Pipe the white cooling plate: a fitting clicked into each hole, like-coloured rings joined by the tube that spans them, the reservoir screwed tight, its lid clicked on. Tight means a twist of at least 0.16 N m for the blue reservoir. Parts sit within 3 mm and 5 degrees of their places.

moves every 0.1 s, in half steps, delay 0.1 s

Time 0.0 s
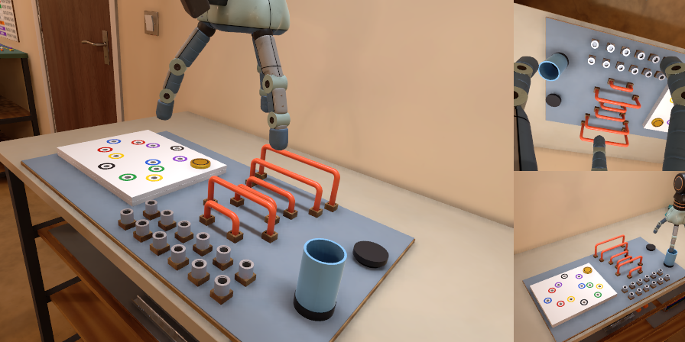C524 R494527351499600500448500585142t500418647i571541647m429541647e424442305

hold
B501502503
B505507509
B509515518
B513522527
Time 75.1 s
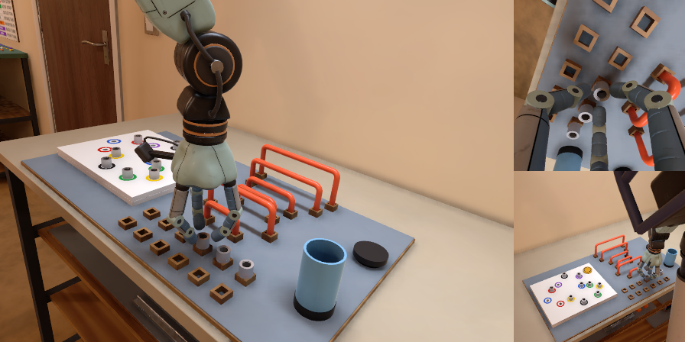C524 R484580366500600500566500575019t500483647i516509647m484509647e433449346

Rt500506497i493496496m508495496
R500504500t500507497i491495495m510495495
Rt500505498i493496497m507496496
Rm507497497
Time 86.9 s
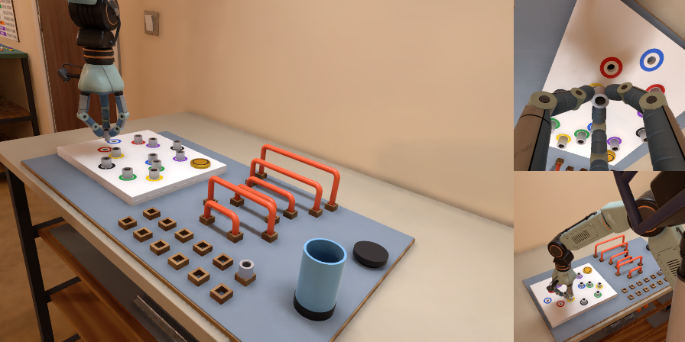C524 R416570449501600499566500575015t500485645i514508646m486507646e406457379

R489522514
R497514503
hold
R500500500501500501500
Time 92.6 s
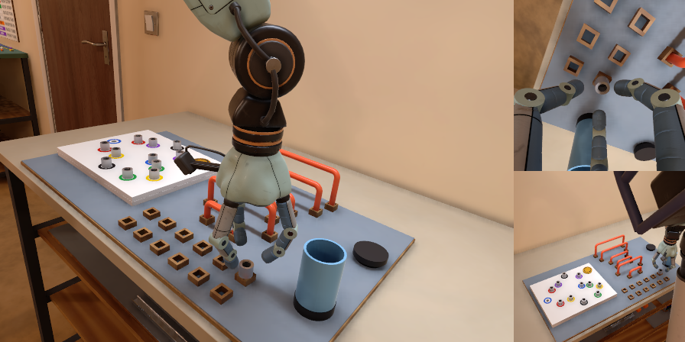C524 R501574351500600500566499575041t500471646i524514646m476514646e439451340

R501536501
R501536501t500512500i490494500m510495500
R500526500t500503498i496497498m504497498
R499514499t500504498i493496497m507496497
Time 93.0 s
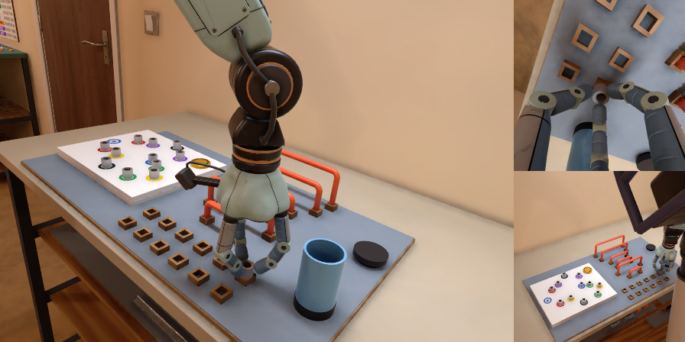C524 R501581351500600500566499575019t500483646i516509647m485509646e443454341

Rt500504498i492496496m507496496
Rt500506498i491495496m508495496
R500500500i491495496m508495496
Rt500503499i493496497m507496497
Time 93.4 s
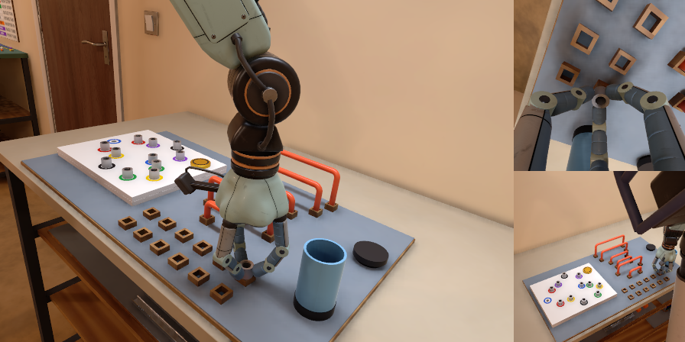C524 R501581351500600500567499575015t500485645i515508646m486507645e443454341

R500498500m507497497
R500484500i493497497
R496468504t500504498
R479458527
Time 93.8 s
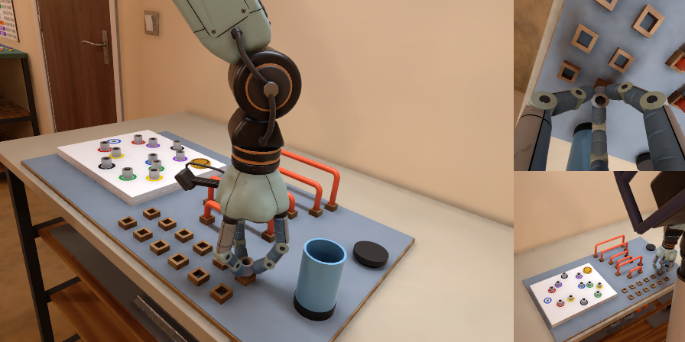C524 R501578352500600500567499575016t500484646i515508646m486507645e441452340

R460456553
R448466572
R442476580
R441484582t500505498i491496496m508497497
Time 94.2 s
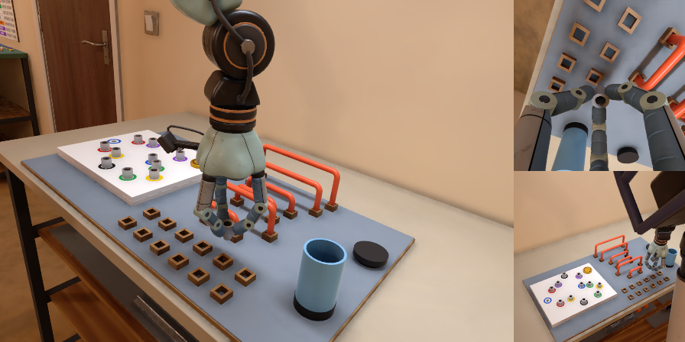C524 R490570366501600500566499575016t500485645i515508646m486508645e431447344

R436486583t500506497i490495495m509496496
R435488585i489495495m510496495
R438490585
R438492585
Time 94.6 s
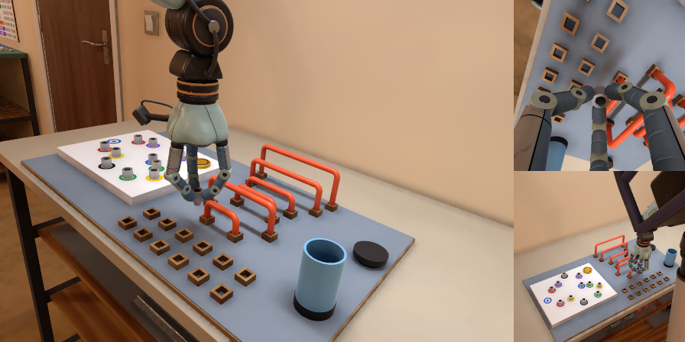C524 R476568384501600499567500575015t500485645i514508646m486508645e423445348

R438494585
R439496583
R438496585
R437498586
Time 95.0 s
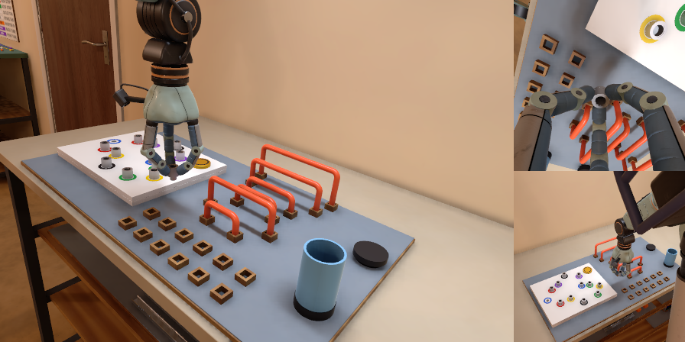C524 R462566403501600499567500575015t500485645i514508646m486508645e419446354

R439498583
R438498585
R439500583
R438500585
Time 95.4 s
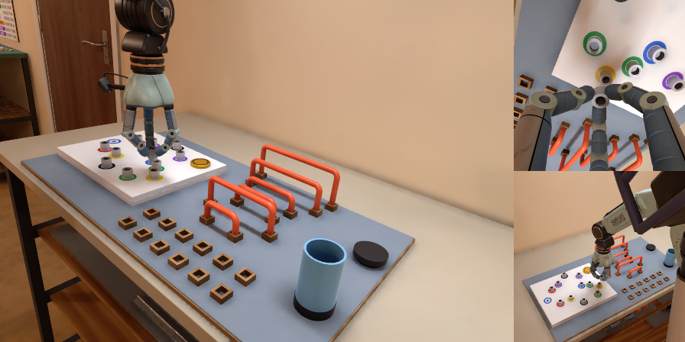C524 R448566421501600499566500575015t500485645i514508646m486508645e416448362

R438502585
R438502585
R438504585
R436506583
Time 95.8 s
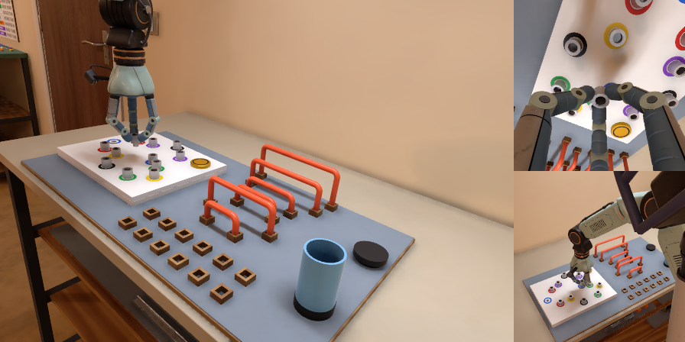C524 R435566440501600499566500575015t500485645i514508646m486508645e413453372

R436506583t500505498i490496495m509497496
R439508583t500506497i489495494m510496495
R441512582
R449518570
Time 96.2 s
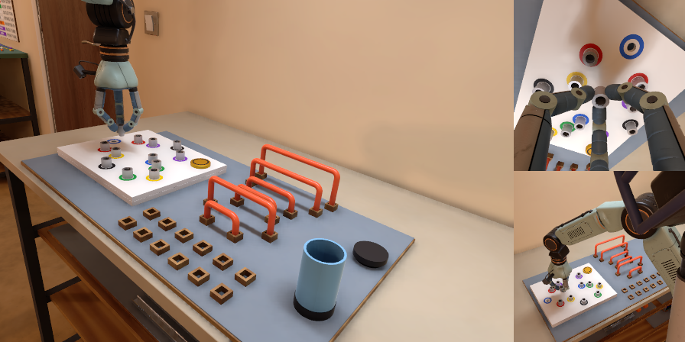C524 R421568458501600499566500575015t500485645i514508646m487508645e408462384

R459520555i489495495
R474520533t500504498i491496496m508497496
R489520514i492497497m507498497
R499512504t500503499i493497497
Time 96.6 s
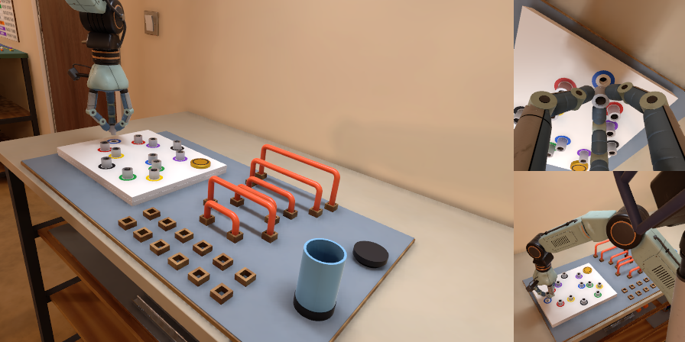C524 R415573466501600499566500575015t500485645i514508646m486508645e406468390

R501504501501500501500
R500500500
hold
R500500500
R499508501
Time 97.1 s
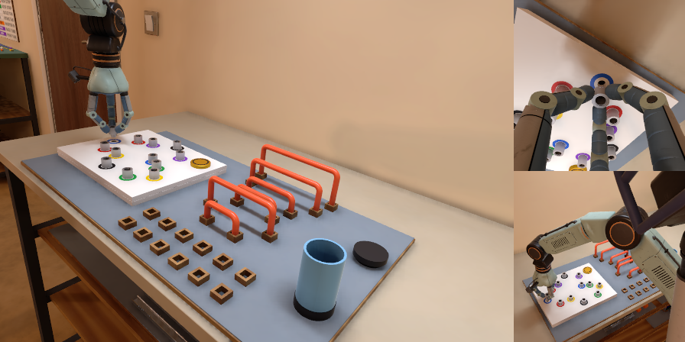C524 R415573466500600500566500575016t500485645i515508646m486508645e406468391

R499518504
R499522504
R500522500
hold
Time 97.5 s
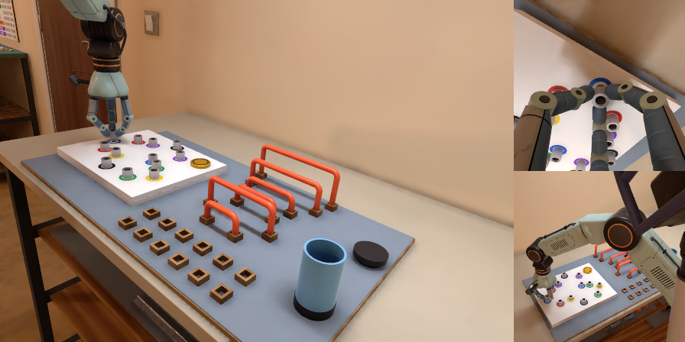C524 R414577467500600500566500575016t500485645i515508646m486508645e406470392

R500504500
Ri492497496m506498497
hold
R500500500t500506497i489496495m509496496
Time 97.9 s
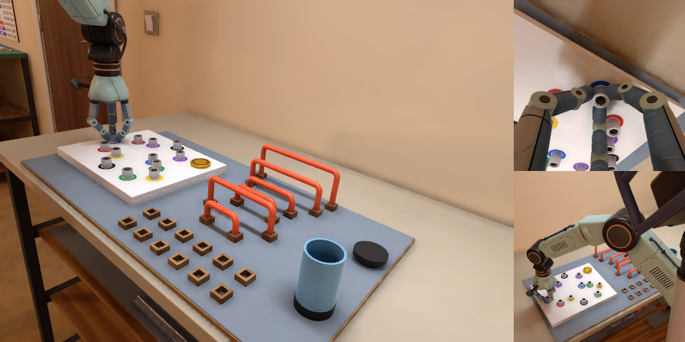C524 R414578467500600500566500575016t500485645i515508646m486508645e406471392

R500504500t500512494i482491490m517491491
R500508500t500517490i476487484m523488485
R500514500m524488485
R500518500t500519489i473486480m527486481
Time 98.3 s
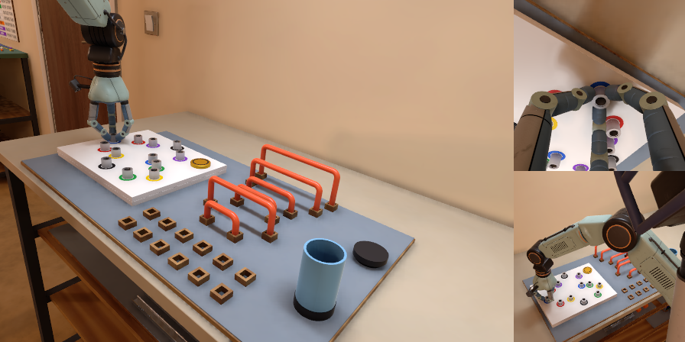C524 R414579467500600500566500575014t500486644i514508645m487508645e406471393

R500522500t500521488i471484478m529485479
R500526500t500523486i468483475m532483475
R500526500i469482475m531482475
hold
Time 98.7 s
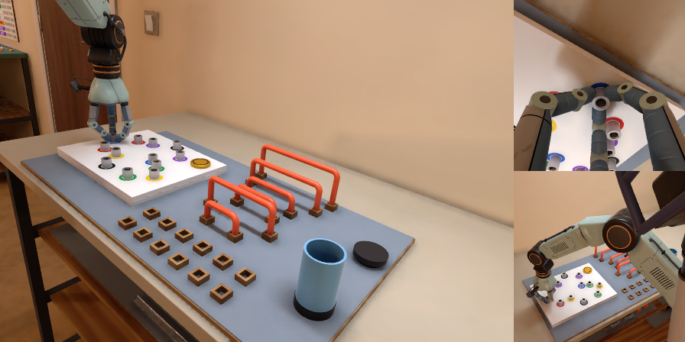C524 R414580467500600501566499575013t500487644i513507644m487507644e406471393

hold
R500510500t500512494i483490490m517491490
R499496499t500501500i499500500m501500500
R499480499t500498500i501501500m498501500
R503464494t500496500i503502500m497502500
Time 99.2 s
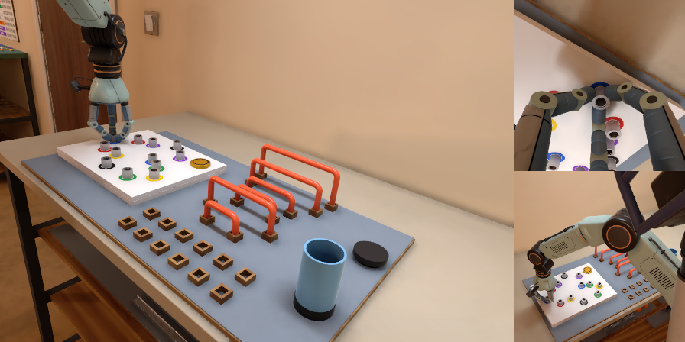C524 R414579467500600500566500575016t500486645i515508645m486508645e406470392

R525450474
R547452448t500496500i503502500m498502500
R564462431t500496501i503502501m497502501
R569474425t500495501i503502501m497502501
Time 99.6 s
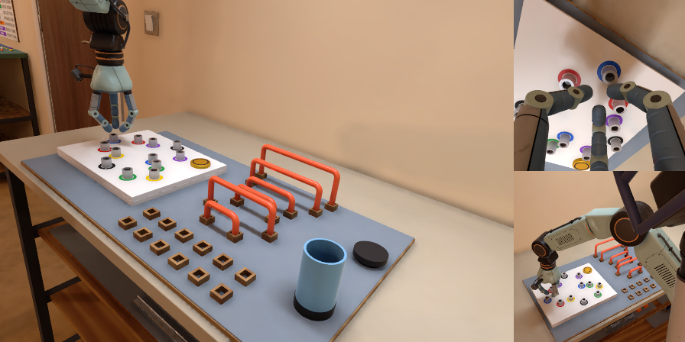C524 R421569459500600500566499575022t500481644i517510645m483509645e409461383

R571482424t500496501i503502501m497502501
R571486421t500497501
R572490419m498501501
R574492421t500499501
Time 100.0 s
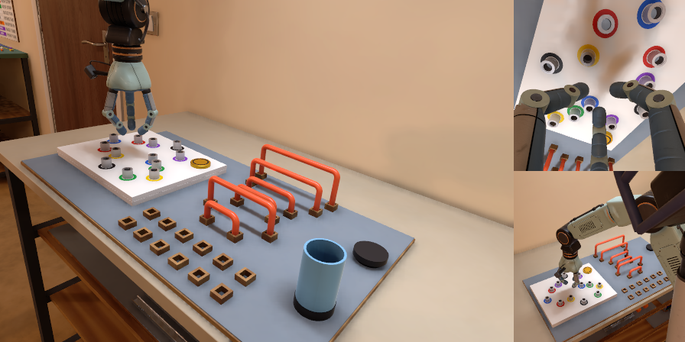C524 R437565442500600501566500575030t500477646i520511646m480511646e414453371

R572494422
R572496419
R574496421
R574498421
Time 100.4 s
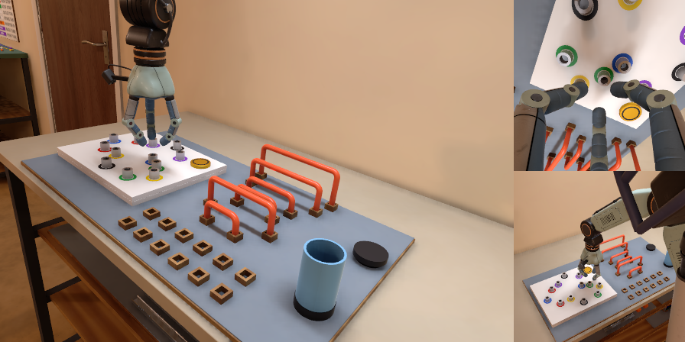C524 R453564424500600501566500575031t500476647i520512646m479512647e419449362

R575502419
R574502421
R572502422
R574506421
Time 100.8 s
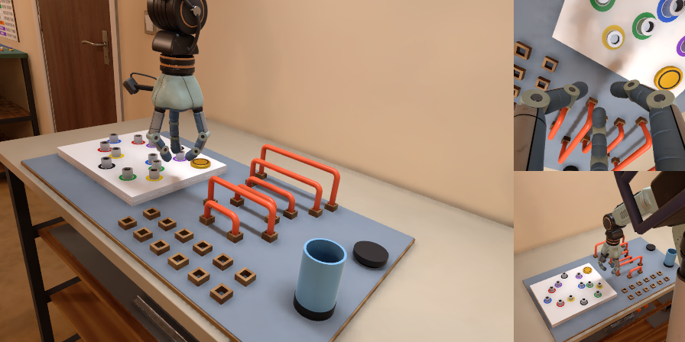C524 R470564407499600501566500575031t500476647i520512646m479512647e423448355

R572510419
R569512422
R562516432
R550520445
